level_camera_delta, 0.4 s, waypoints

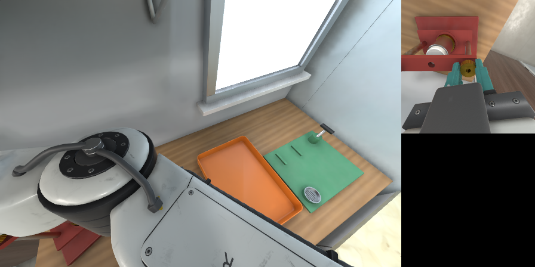R -433 352 -14, 0 100 0, -53 0 -85, 28. Base. Head -6 54. Camera 581, 0 81 58, 100 0 0

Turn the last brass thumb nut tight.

R500500500501603500491 B500500500
